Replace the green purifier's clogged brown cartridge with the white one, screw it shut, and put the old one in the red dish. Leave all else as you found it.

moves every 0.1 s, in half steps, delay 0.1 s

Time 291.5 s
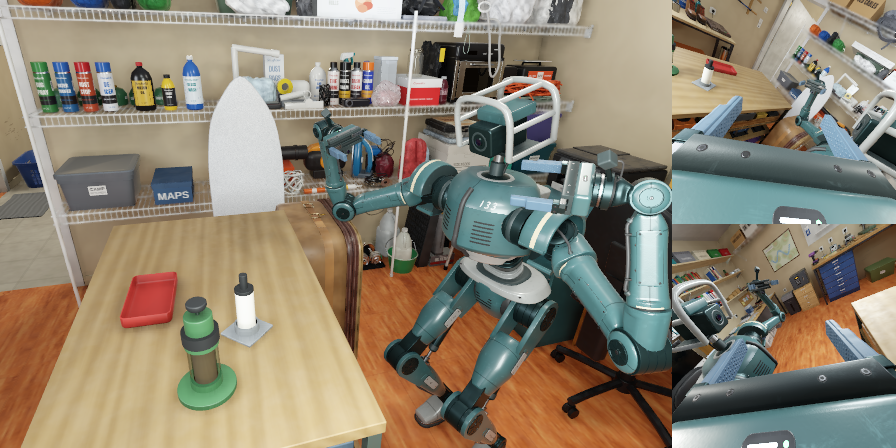C525 R522575540552507415418529452110e512643596 L595567449413508550544465583110e651635405

hold
R500496500 L500496500
R500488500e500488500 L500488500e500488500
R500476500e500476500 L500476500e499478502
R500466500e502466501 L500466500e499466502
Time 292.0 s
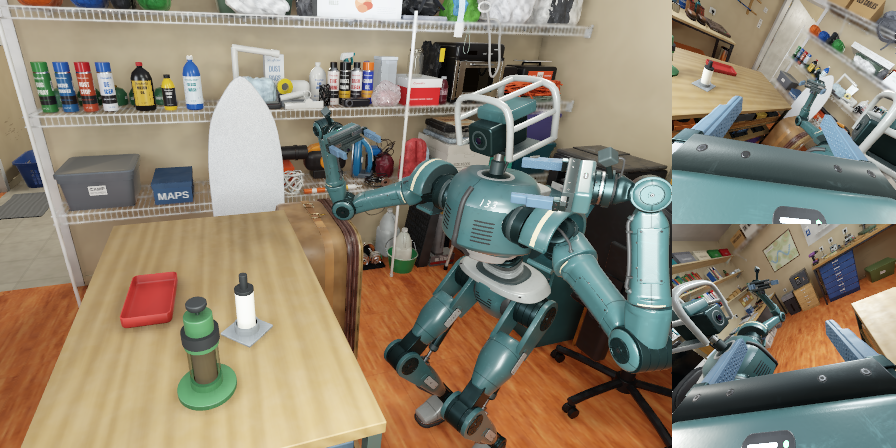C525 R521573540552507415418530452110e512642596 L594564449414508550544465583110e651634405

R500458500e500458500 L500458500e500458500
R500448500e496450500 L500450500e504448497
R500454500e496454500 L500454500e504452497
R500460500e498462499 L500460500e503458499
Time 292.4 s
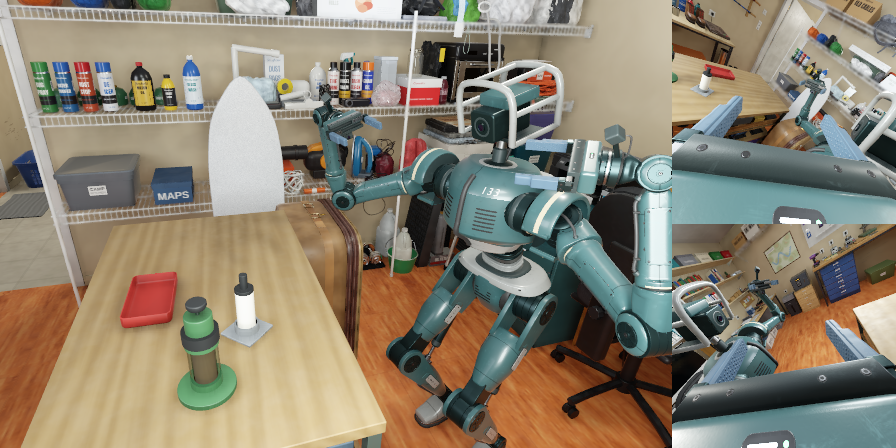C525 R522562540552507415418529452110e512633596 L595554449414508550544465583110e652624404

R500464500e500464500 L500464500e500464500
R500466500e502466501 L500464500e499466502
R500460500e500460500 L500460500e500460500
R500460500e500460500 L500460500e500462500
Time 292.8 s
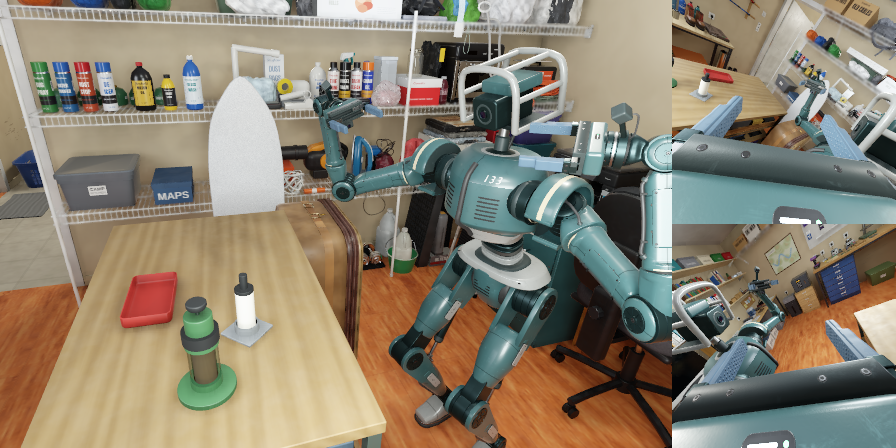C525 R522554540552507415418530452110e512624596 L594546449414508550544465583110e652615404

R500460500e500460500 L500460500e500460500
R500462500e500462500 L500462500e500462500
R500464500e500464500 L500464500e497464501
R500464500e502464501 L500464500e497464501
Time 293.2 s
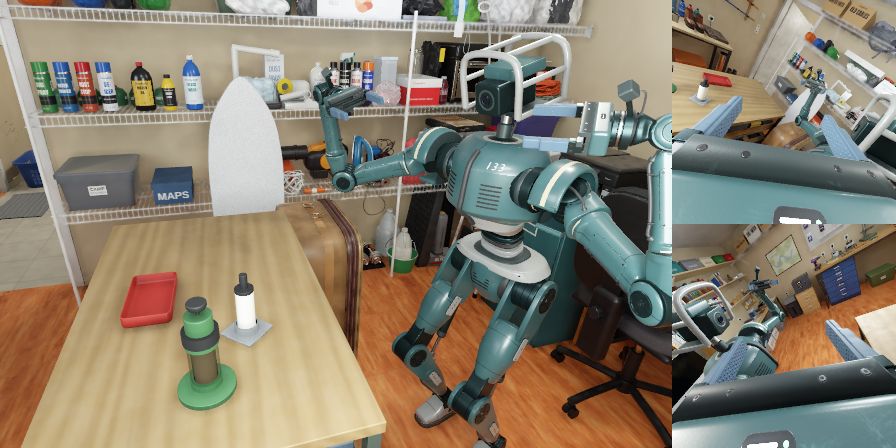C525 R521545540552507415418530452110e512615596 L594537449414508550544465583110e652606404

R500462500e502462501 L500462500e500462500
R500460500e500460500 L500460500e500460500
R500462500e500462500 L500462500e500462500
R500462500e500462500 L500462500e500462500
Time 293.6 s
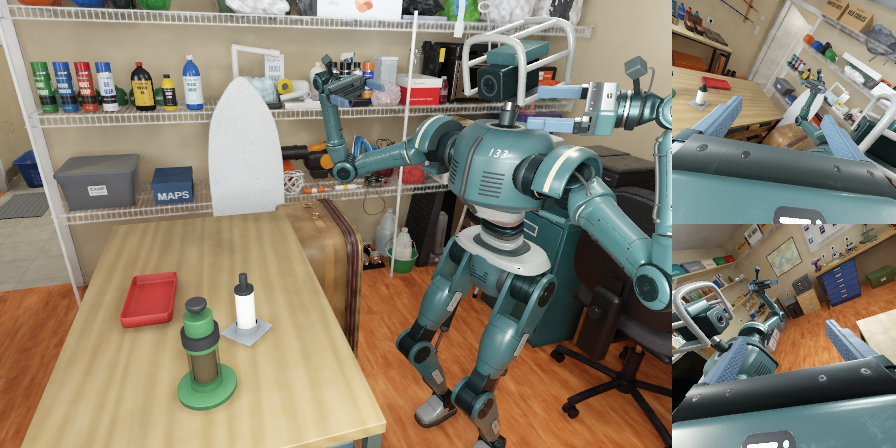C525 R522537540552507415418529452110e512606596 L595528450414508550544465583110e652598404

R500468500e503468499 L500468500e497468501
R500478500e504476500 L500478500e494480503
R500490500 L500492500
hold
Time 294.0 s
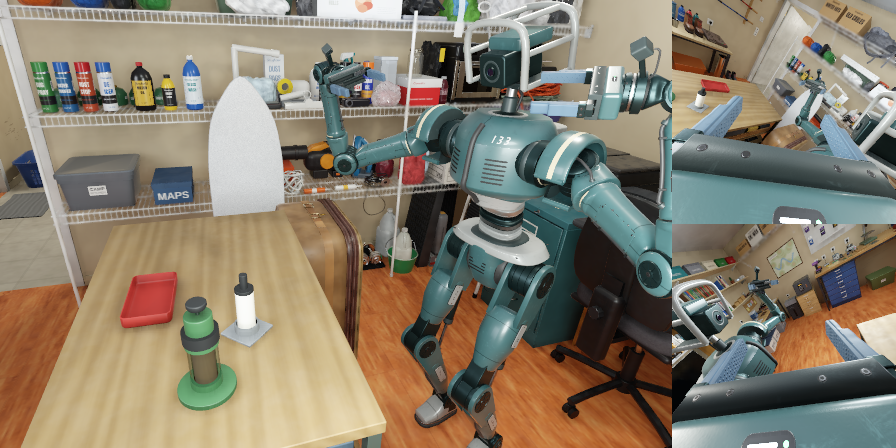C525 R522531540552507415418529452110e512599596 L595523449413508550544465583110e651591405

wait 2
L500498500
R500500500
B502502500
B506505501
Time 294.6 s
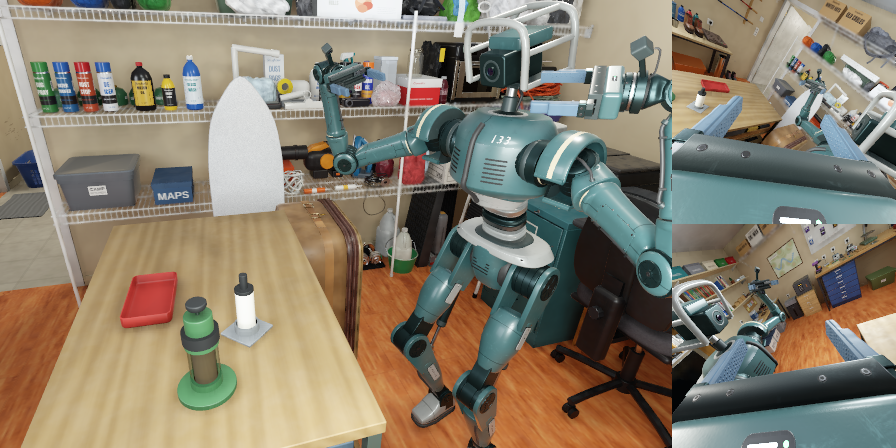C525 R522531540552507415418530452110e512599596 L595523449414508550544465583110e651591405

B512510501
B517515501
B522519502
B527523503
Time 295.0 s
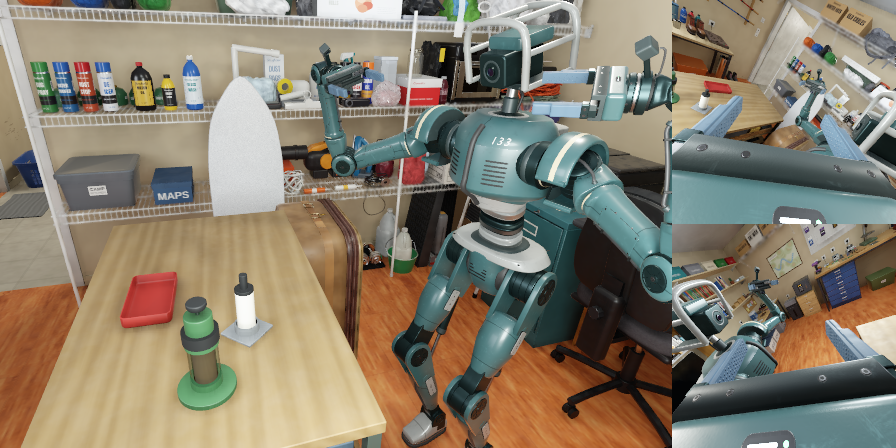C525 R520531534553507415418529452110e510599589 L593522444413508549544465583110e650591399

B530527503
B533529502
B537532503
B539534504
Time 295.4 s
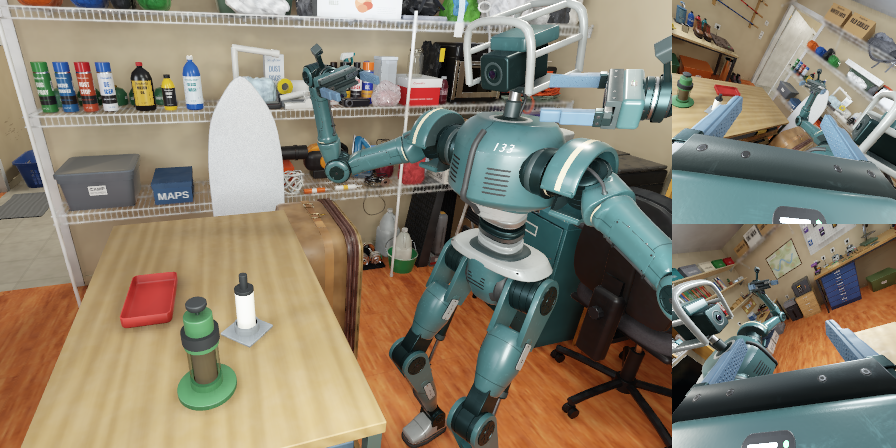C525 R515531516553507416418529451110e505599572 L589522427413508549543465583110e646591382

B541536504
B542536503
B542536503
B542537504
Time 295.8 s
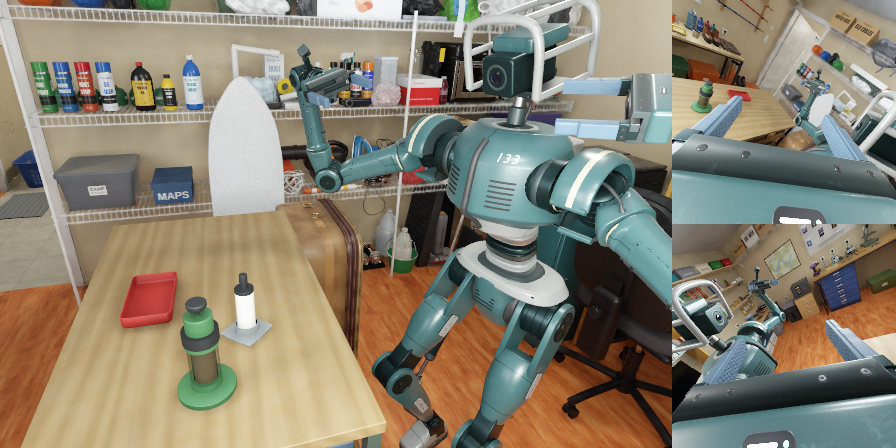C525 R508531492554507416419529450110e498599548 L583523403412508548542465584110e641591360

B541536504
B539534503
B537532503
B534530503
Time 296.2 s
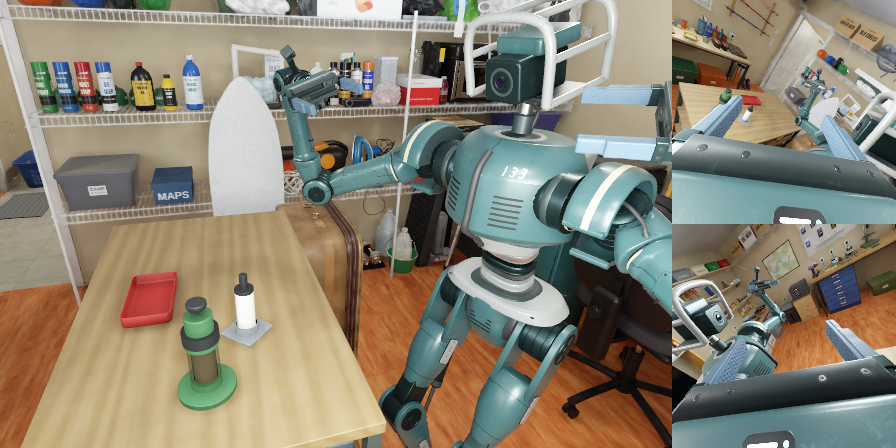C525 R502531467555507417419530449110e491599523 L578523379412508547542465584110e636591336

B531527503
B527524502
B522519502
B517515502
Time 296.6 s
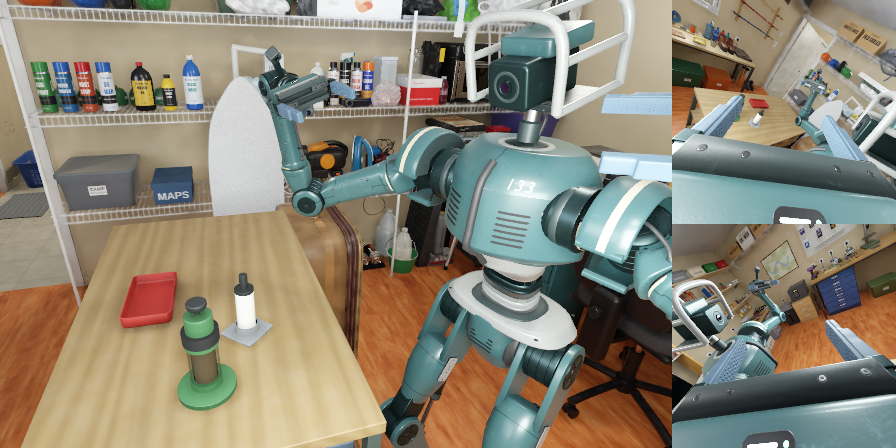C525 R497531448556507417420530448110e486599504 L574523360412508546541465584110e632591319

B513511501
B508507500
hold
hold
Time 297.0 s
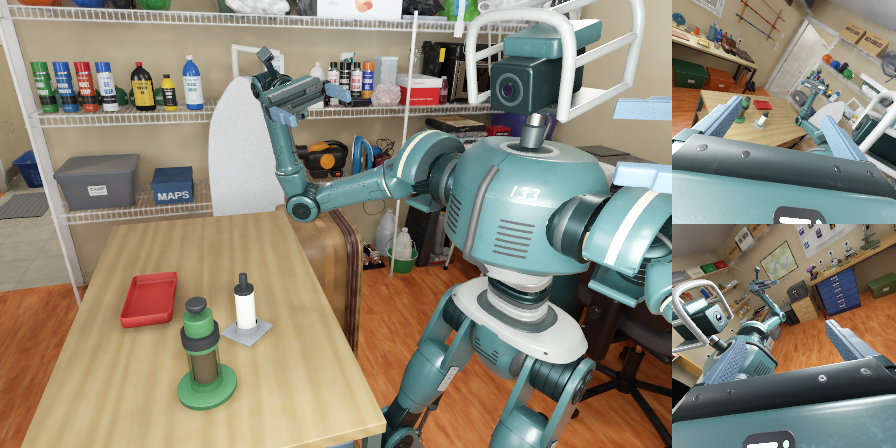C525 R495531440556507418420530448110e484599495 L572523353411508546541465584110e631591311

hold
hold
hold
hold
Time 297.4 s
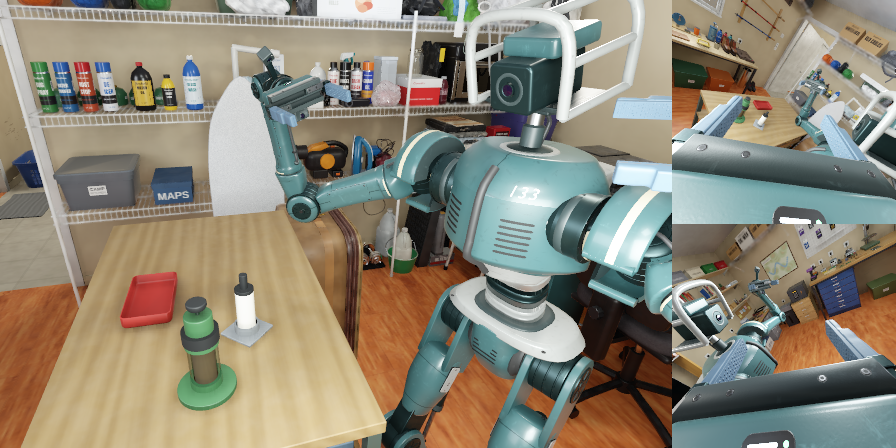C525 R495531441556507418420529448110e484599496 L572522353411508546541465584110e631591311

hold
E497502
E478516
E449538
E420559
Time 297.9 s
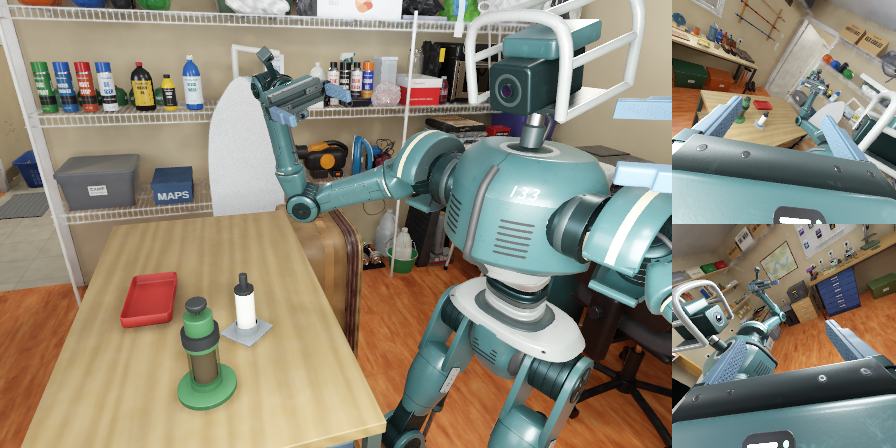C525 R495531440556507418420529448110e484599496 L572522353411508546541465585110e631591311

E406569
E412564
E440544
hold
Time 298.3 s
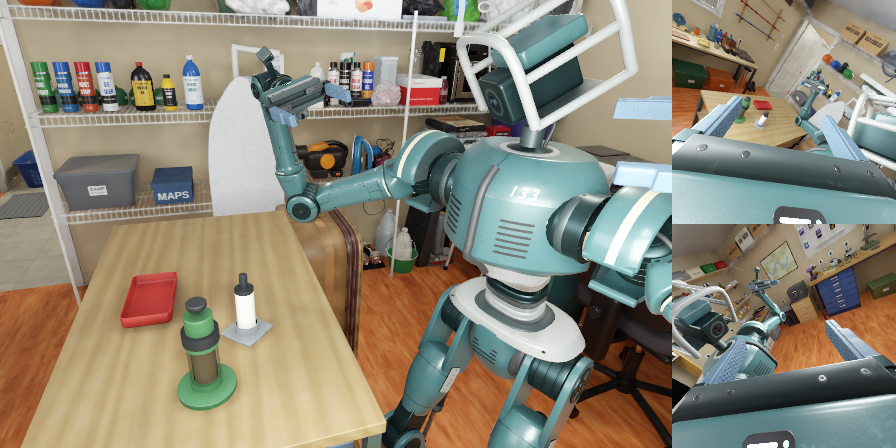C525 R495531441556507418420529448110e484599496 L572522353411508546541465585110e631591311

hold
hold
hold
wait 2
R496504496502504496495 L490508504500500500495
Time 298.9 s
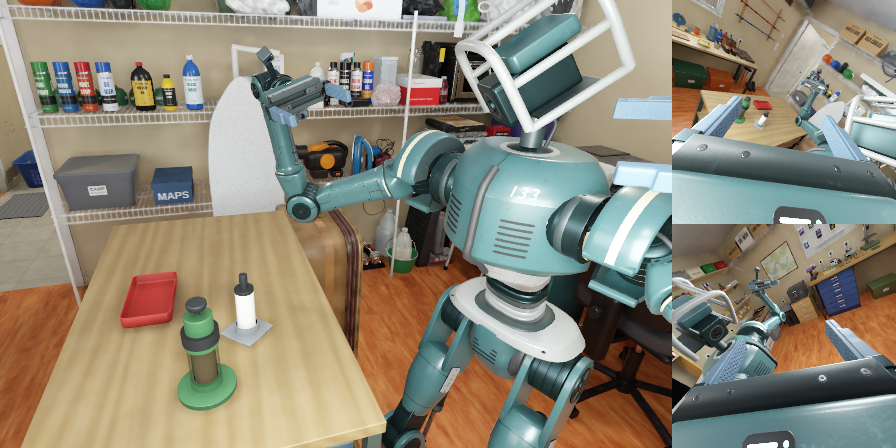C525 R495531441556507418420529448110e484599496 L572522353411508546541465585110e631591311

R488512490506510492500 L478520507498500500500
R479520479512520486500 L460536513496498500500
R469530471519530481500 L443550520494498500500
R463536465521534477500 L433560524494498500500
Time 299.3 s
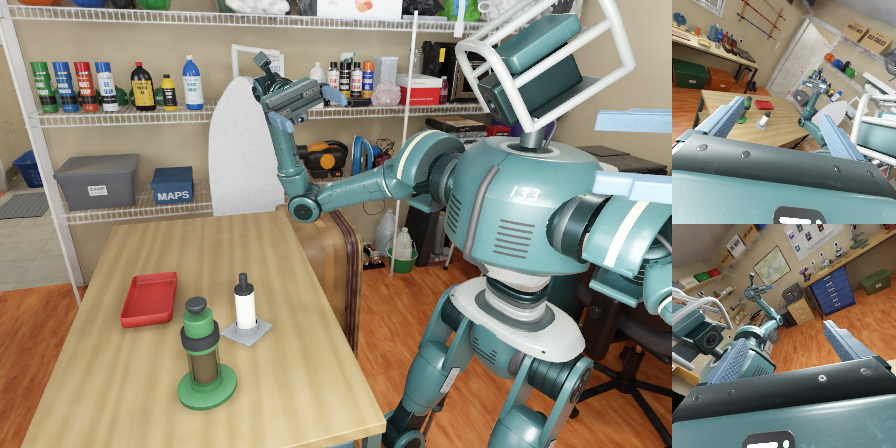C525 R493533438549509413418537457105e485600498 L567527355411508545540466585105e629594312

R459540463523538473500 L427568526494496500500
R459542463523540473500 L427568524494496500500
R459542463525540473500 L425568525492498500500e479542515
R459542465525538473500 L425568525492498500500e473538517
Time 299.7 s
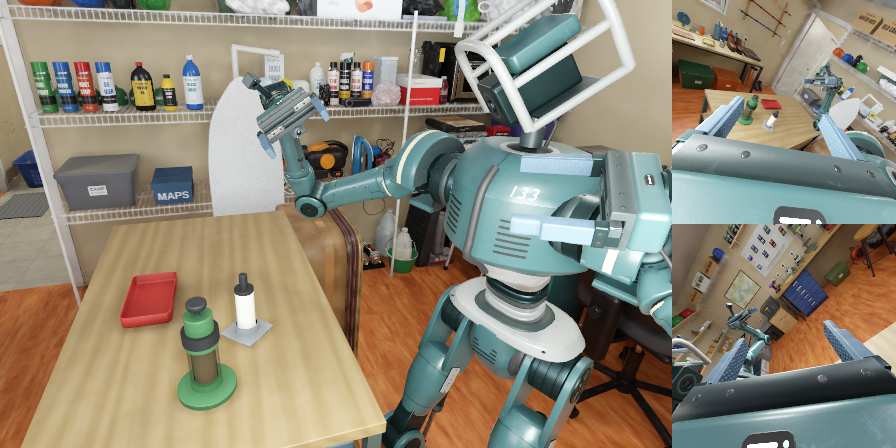C525 R484542430526517405419558489105e489601508 L552541360410510543538470588105e626603315

R459544465523538473500 L425570525494496500500
R459544465523540473500 L425570525494496500500
R461542467525540473500e492468508 L425570525492498500500
R463542467525538473500 L425568523492496500500
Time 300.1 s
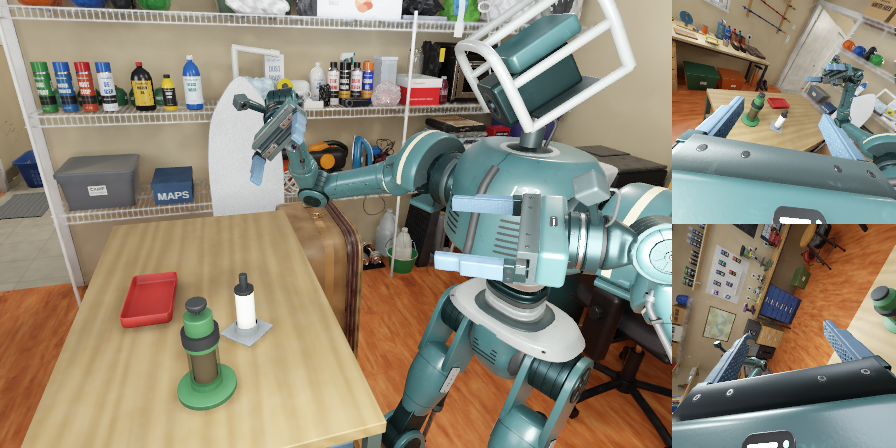C525 R475552422502532405436573524105e490595514 L535557366410512541537475590105e620611319

R461544465523540473500 L423570523494496500500
R461544467523540473500 L423570523494496500500
R463544469525540471500 L423572523492496500500
R465542469525540473500 L423570523492498500500
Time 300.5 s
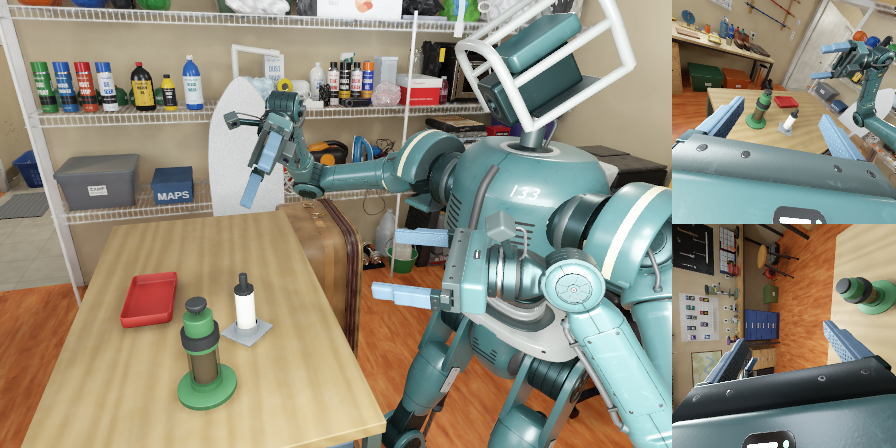C525 R466562414483551416464576554105e485589510 L518572372409514538535480591105e612620326

R465544469523540473500 L423570525492498500500
R465544471523538473500 L425570523494496498500
R467544473525538473500 L425572523494496498500
R469544473525540473500 L423572523492496500500
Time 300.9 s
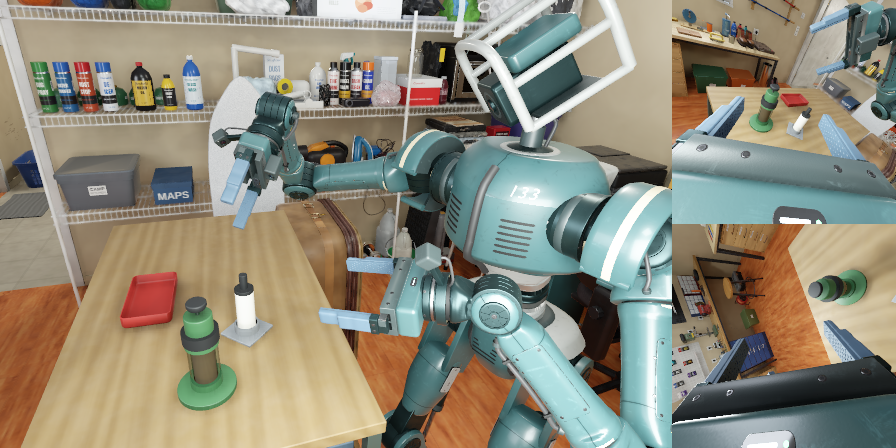C525 R458572408473570434500568573105e480585497 L502587378408516536533485593105e604627335

R471546473523540473500 L425570523492496500500
R473546475523538473500 L425570523494498500500
R475548477525538473500e494480440 L425572523494498500500
R477550479525538473500e496470448 L427574522492496500500
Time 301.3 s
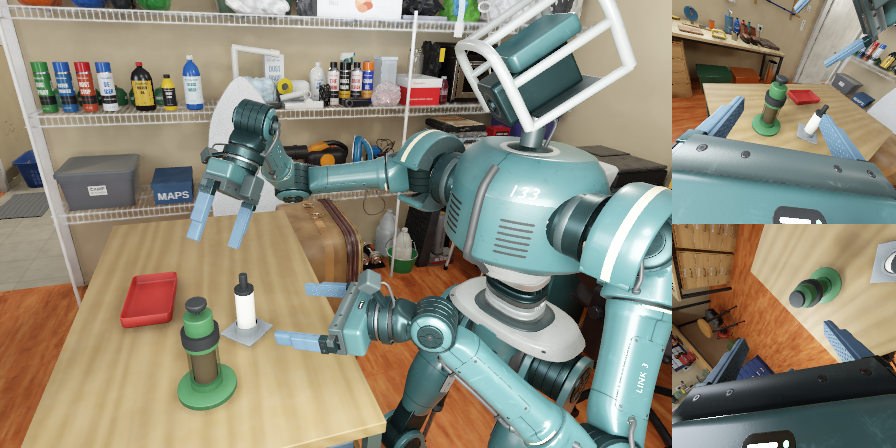C525 R451582402474586457536550579105e477582482 L485602384407518533532490594105e596632344

R479550481525538475500e498462452 L429574522492496500500
R482550485525540475500e500458450 L431578520494496500500
R484552487523538473500e504466452 L433580516494496500500
R486550490521536475500e506472450 L441578514494498498500
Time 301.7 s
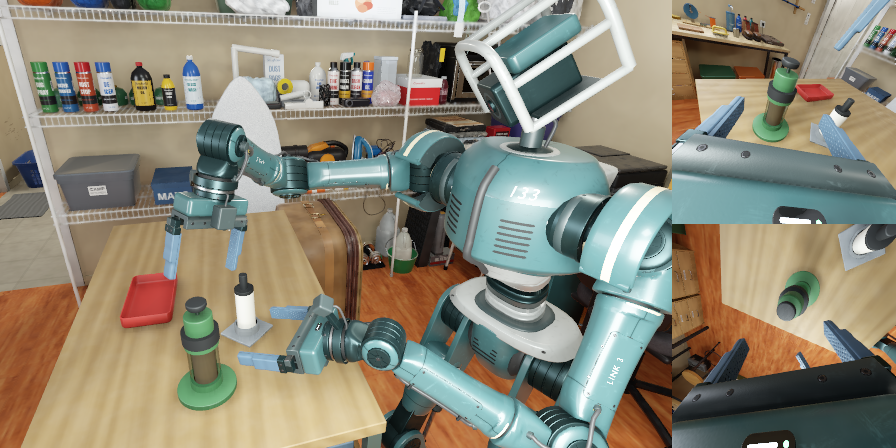C525 R446593398484597482568524570105e476574470 L469618389406519530530495595105e588634353

R488546494519532479500 L450570512494498498500
R494532496514522486500 L466552507494498500500
R498520498508512492500 L480532501
R500508500504506496500 L492516500
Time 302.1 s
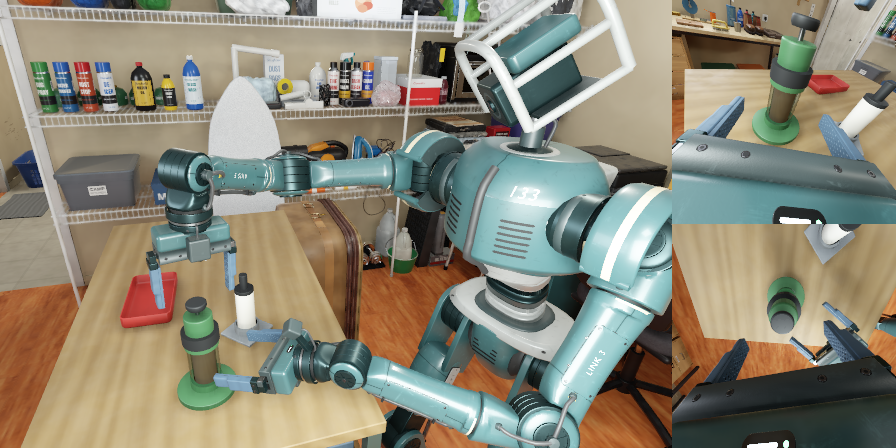C525 R444603396498600499584502554105e478570460 L458633392406520528528500596105e582633359

R500504500
hold
hold
hold
R498508502 L492502502
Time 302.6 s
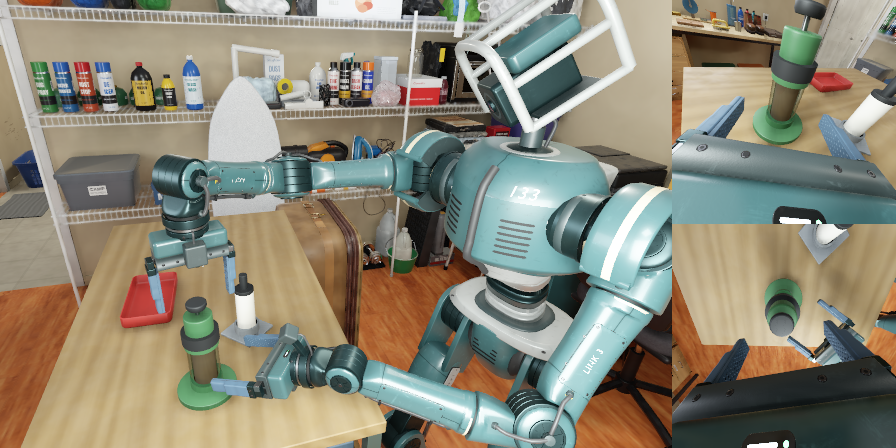C525 R444604396500600501586500551105e479570458 L457635392406521528528500596105e581633359

R496520506 L482504505
R494534510 L470506511
R494546510 L457508515500498500467
R498554508 L451510518
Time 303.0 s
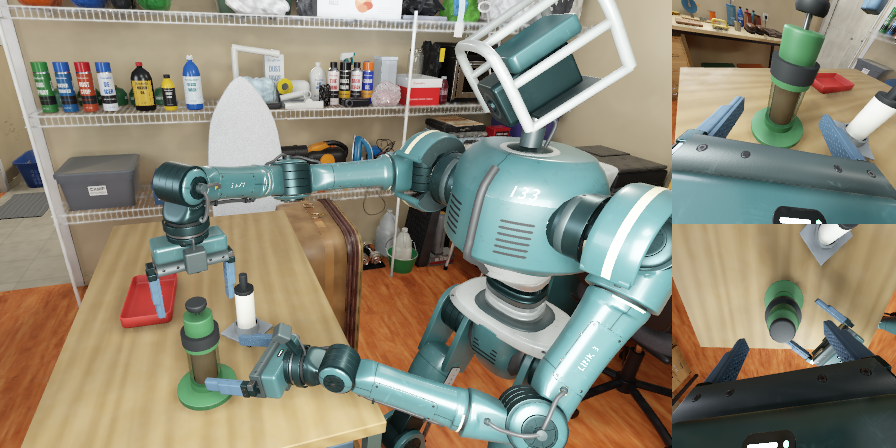C525 R443608397500600500586500551105e478573460 L453636394406521528528500596105e578631361

R500556502498500500475 L449512516
R500554500 L451510514
R500548500 L458508513
R500536500 L470506509
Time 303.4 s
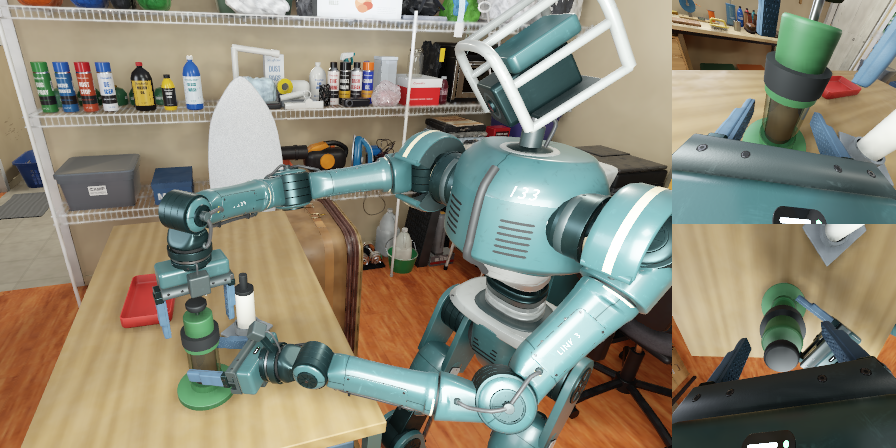C525 R442621398500600500586500551095e478579462 L442638397406520527528500596074e567624366

R500522500500500500460 L482504503500500500460
R500510500500500500460 L492502502500500500460
R500504500500500500460 L498500500500500500460
R502504502500500498490 L500502500500500500460
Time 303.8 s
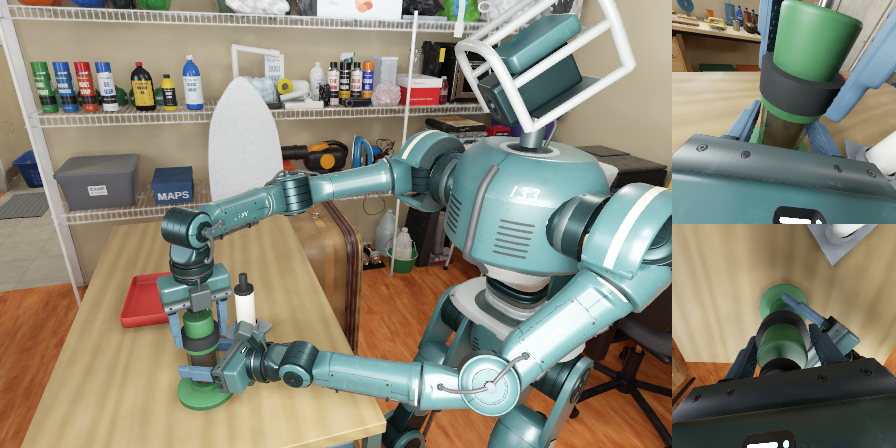C525 R442626398500600500586500551066e478581463 L437639399406520527528500596058e562619367

R502504502500500500490 L500502498500500500490
R502504502500500500490 L500502498500500500490
L500502498500500500490
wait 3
R502502502502456500500 L500504498
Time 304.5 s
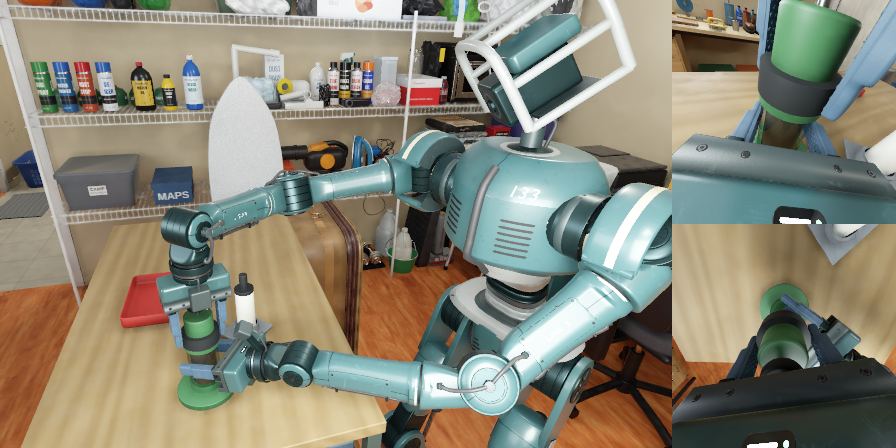C525 R442626398500600500586500551065e478581463 L437639399406520527528500596055e562619367

R502500502502414500500 L500508498
R502500502502396500500
R500500502502396500500
R500500502502396500500
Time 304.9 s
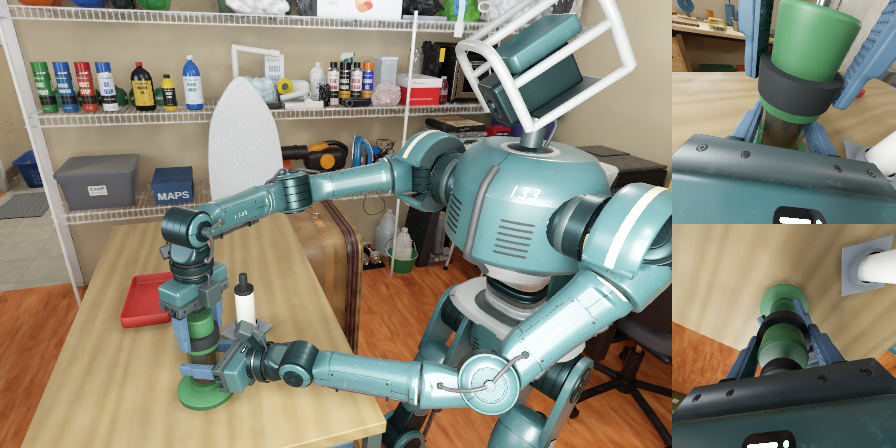C525 R442626398500600499541501591065e478580463 L437639399406520527528500596055e562619367

R500500500502396500500
R500500500502398502500
R500500500504398502500
R500500500504398502500
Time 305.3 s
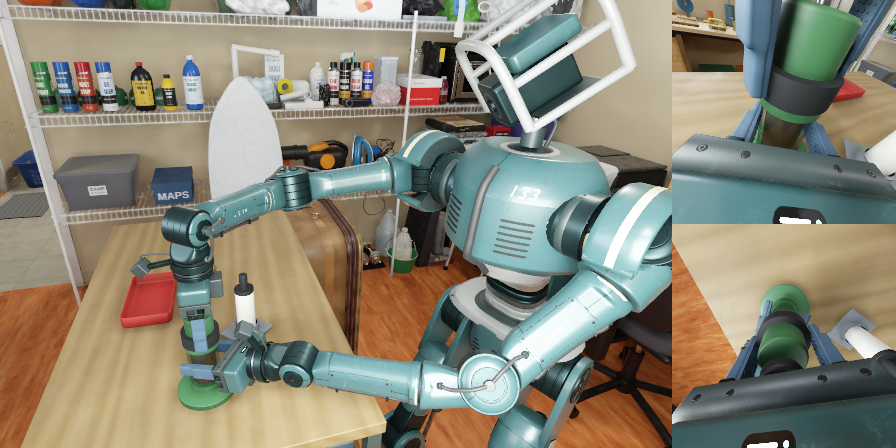C525 R442626399500600499464501593065e478579464 L437639399406520527528500596055e562619367

R500500500504398502500
R500500498504398502500
R500500498502398502500
R500500498502398502500
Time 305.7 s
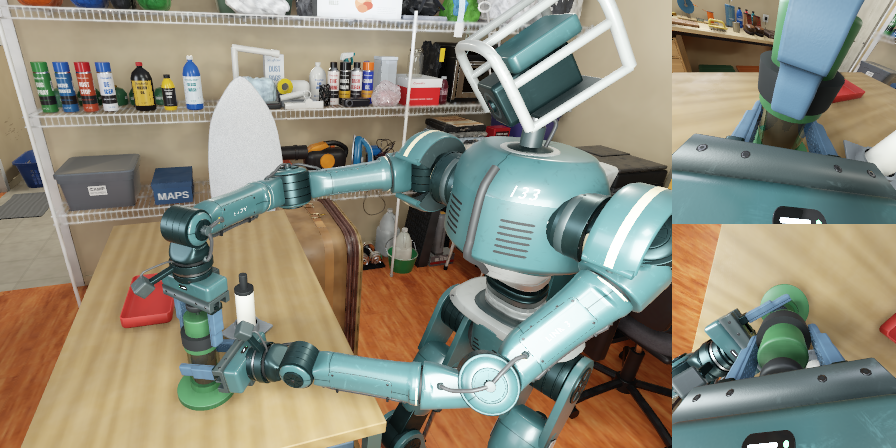C525 R442626399501600499409501541065e478578464 L438639399406519527527500596055e562619367

R500500498502398502500
R500500498502398504500
R502500498502396504500
R502502496500396502500
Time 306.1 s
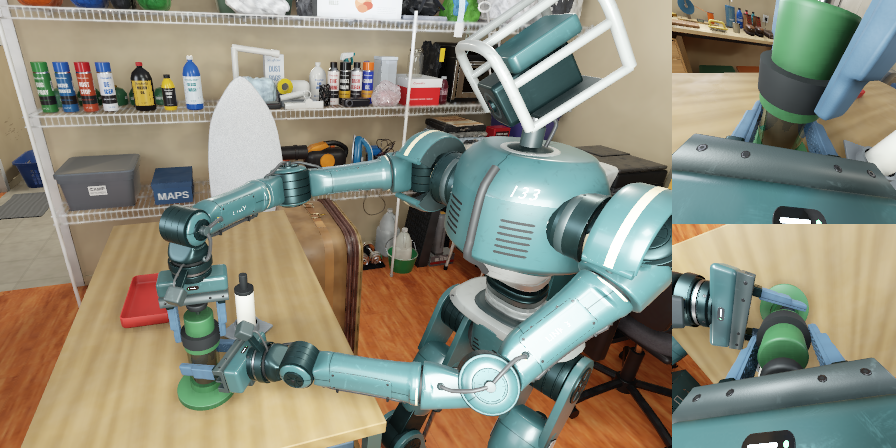C525 R442626399501600500406501466065e478577464 L438639399406519527528500596055e562619367

R502502496500396502500
R504502496500398502500
R504502498500396500500
R504502498500396498500
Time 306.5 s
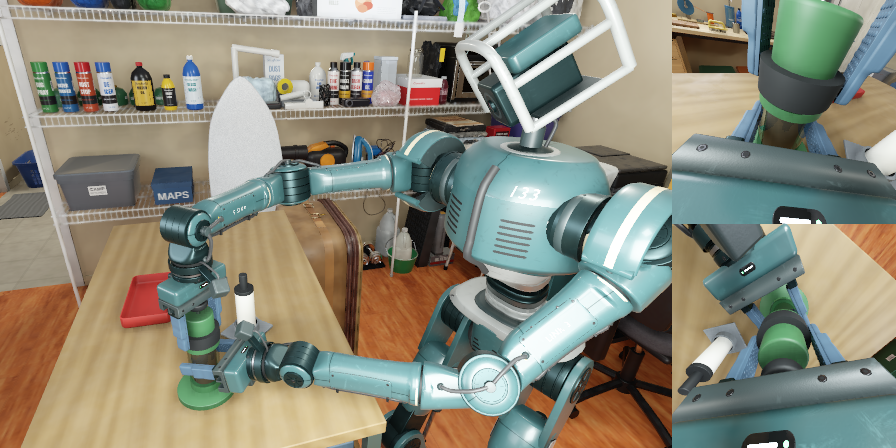C525 R442625399500600501458500409065e478575463 L438639399406519527528500596055e562619367

R504502498500398498500 L498510498500500496500
R506502498500398498500
R506500500500396498500
R506500500500398498500
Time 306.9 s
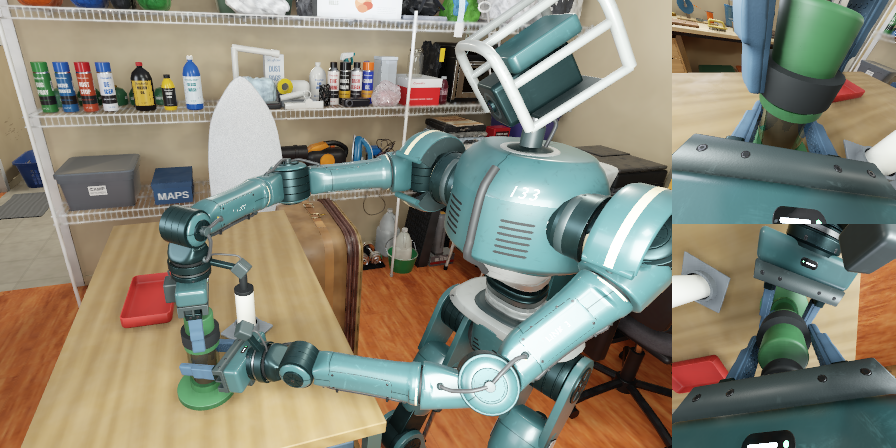C525 R442625399500600500534500406065e478575463 L437639399406520527528500596055e562619367

R506502500500404498500
R506502502502440498500
hold
R504502502500496498500
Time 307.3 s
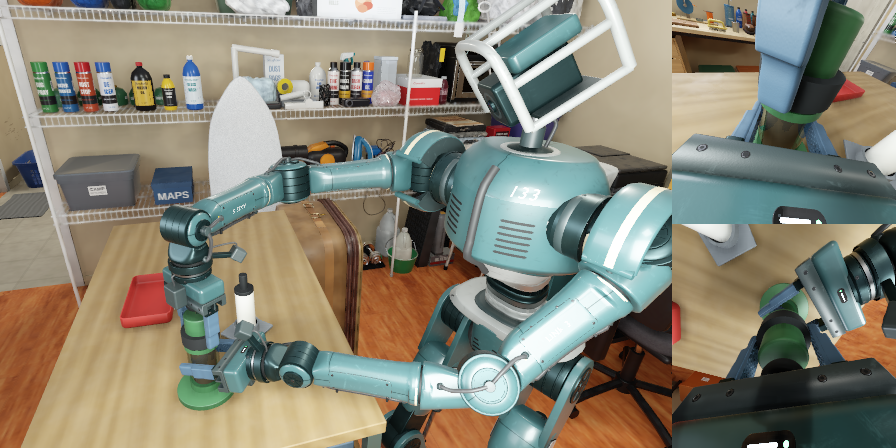C525 R442625398499600500578500438065e477574464 L437639399406520527528500596055e562619367

hold
hold
R504502502502506498512
R504504502500516498500
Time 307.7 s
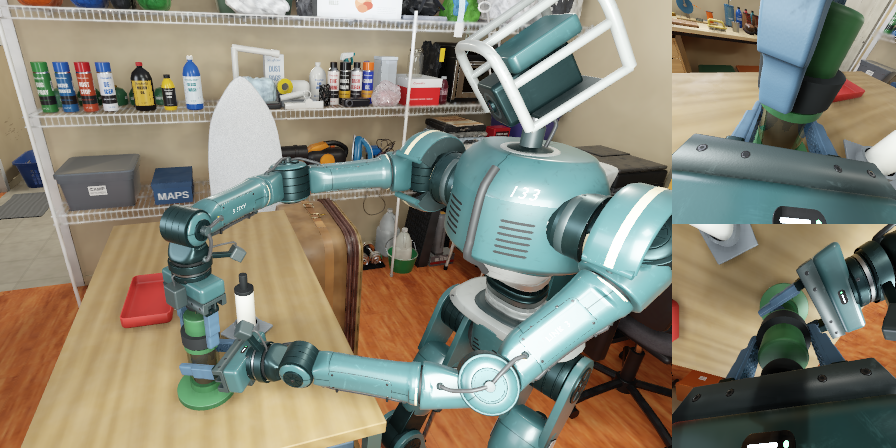C525 R442625398500600500579500439065e477574464 L437639399406520527528500596055e562619367

R504504502500552500500
R500502500500590500500
R498500498498604500500
R498500500498606500500
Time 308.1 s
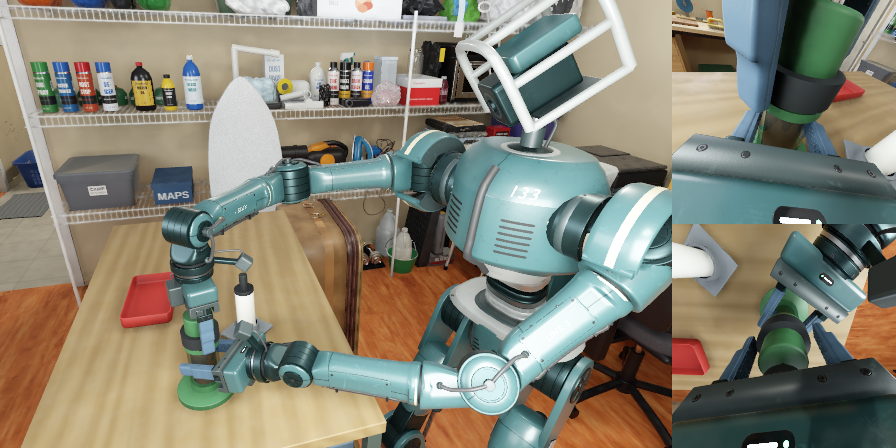C525 R443626399500600500542500409077e477575464 L437639399406520527528500596055e562619367

R498502500498608500500
R500502500500608500500
R500500500500608498500
R498500500498606500500
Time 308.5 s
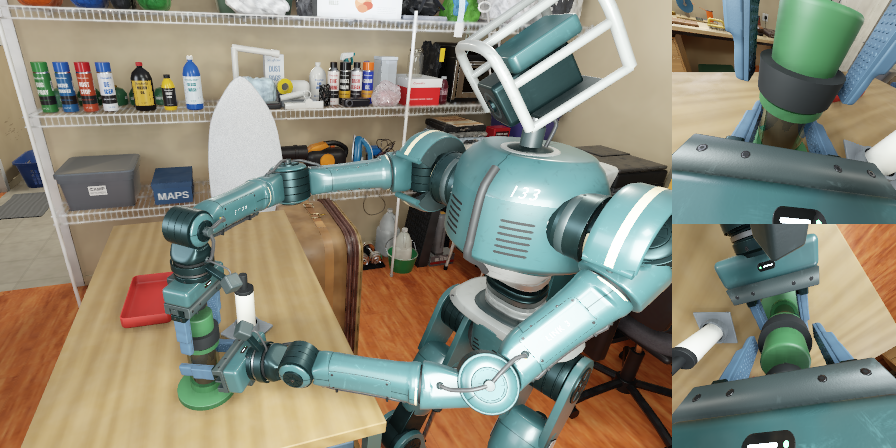C525 R443626399500600500461500408077e477575464 L437639399406520527528500596055e562619367

R498502500498608500500
R498502500498608500500
R498502498500608500500
R498500498500608500500
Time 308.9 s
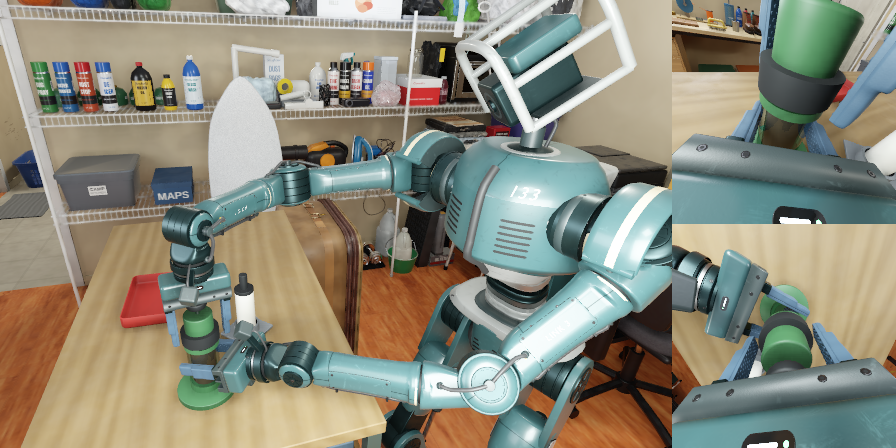C525 R442626399500600500406500466077e477576464 L437639399406520527528500596055e562619367

R500500500498608500500
R500502500498606500500
R498502500500606500500
R498502500500608500500e502512496
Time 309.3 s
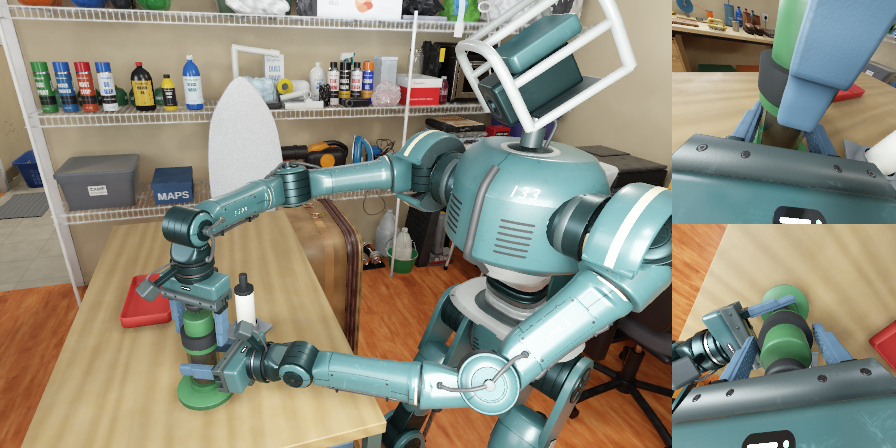C525 R442626399500600500411500546077e478577464 L437639399406520527528500596055e562619367

R500502500498608500500
R500502498498606500500
R498500498500606500500
R498502500500608498500
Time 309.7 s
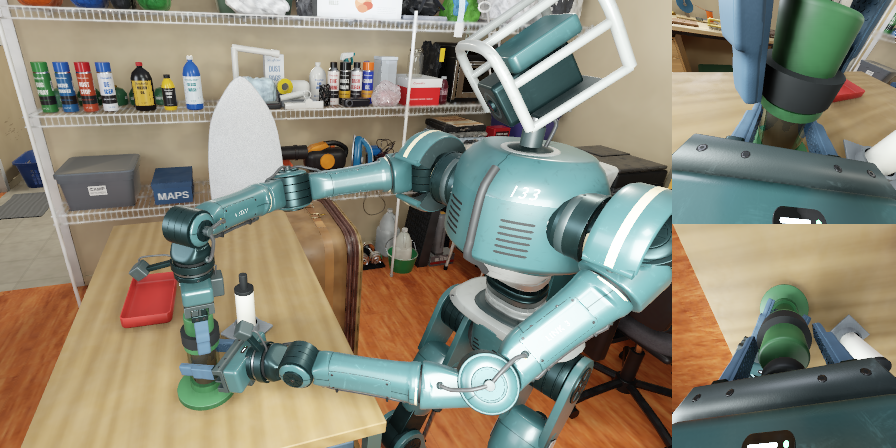C525 R442626399500600500473500596077e478579464 L437639399406520527528500596055e562619367

R498502500498608500500
R498502500498608500500
R500500500500606500500
R500500500500608500500
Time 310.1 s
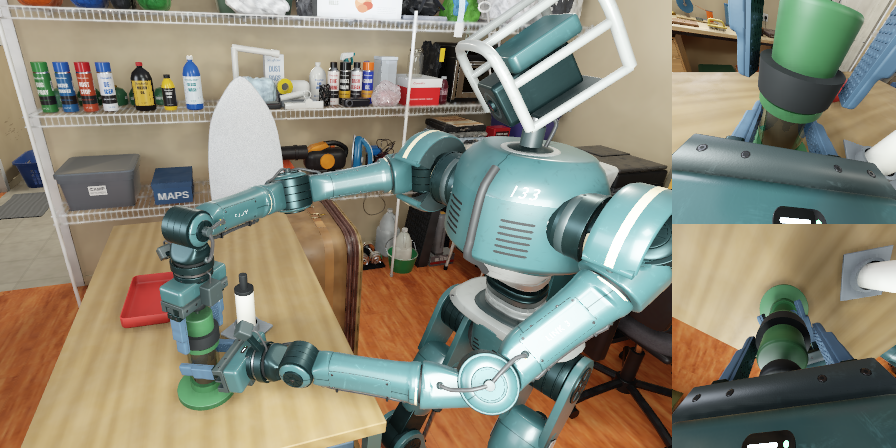C525 R442626399500600500553500585077e478580463 L437639399406520527528500596055e562619367

R498500498498608500500
R498502500498606498500
R500502500500608498500
R500502500500602500460
